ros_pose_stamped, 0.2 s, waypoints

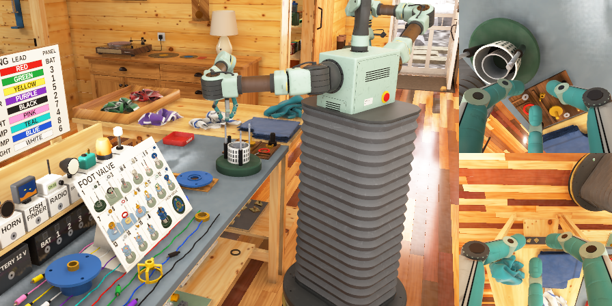R 372 -500 1171, 0 0 -100, 0 100 0, 30, tips 0 -23 146, 20 12 147, -20 12 147. L 480 285 994, 0 0 -100, 87 49 0, 32, tips 0 24 146, 21 -12 146, -21 -12 146. Base. Camera -1099 1510 1601, 73 -58 -36, -62 -78 -1
right_pose: {position: {x: 0.3716, y: -0.5000, z: 1.1706}, orientation: {x: -0.001, y: -1.000, z: 0.000, w: 0.000}}
right_gripper: {position: 0.0299}
right_thumb: {thumb_x: 0.0000, thumb_y: -0.0227, thumb_z: 0.1462}
right_index: {index_x: 0.0200, index_y: 0.0116, index_z: 0.1465}
right_middle: {middle_x: -0.0200, middle_y: 0.0116, middle_z: 0.1465}
left_pose: {position: {x: 0.4800, y: 0.2851, z: 0.9939}, orientation: {x: -0.507, y: -0.862, z: 0.001, w: 0.002}}
left_gripper: {position: 0.0324}
left_thumb: {thumb_x: 0.0000, thumb_y: 0.0240, thumb_z: 0.1465}
left_index: {index_x: 0.0207, index_y: -0.0122, index_z: 0.1461}
left_middle: {middle_x: -0.0213, middle_y: -0.0122, middle_z: 0.1459}
base: {forward: 0.0000, left: 0.0000, turn_left: 0.000}

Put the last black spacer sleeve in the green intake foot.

right_pose: {position: {x: 0.3726, y: -0.5005, z: 1.1701}, orientation: {x: -0.001, y: -1.000, z: 0.000, w: 0.000}}
right_gripper: {position: 0.0301}
right_thumb: {thumb_x: 0.0000, thumb_y: -0.0228, thumb_z: 0.1462}
right_index: {index_x: 0.0194, index_y: 0.0110, index_z: 0.1471}
right_middle: {middle_x: -0.0195, middle_y: 0.0110, middle_z: 0.1470}
left_pose: {position: {x: 0.5237, y: 0.2433, z: 0.9614}, orientation: {x: -0.503, y: -0.864, z: 0.001, w: 0.003}}
left_gripper: {position: 0.0337}
left_thumb: {thumb_x: 0.0000, thumb_y: 0.0249, thumb_z: 0.1464}
left_index: {index_x: 0.0212, index_y: -0.0123, index_z: 0.1461}
left_middle: {middle_x: -0.0215, middle_y: -0.0121, middle_z: 0.1457}
base: {forward: 0.0001, left: -0.0002, turn_left: 0.000}
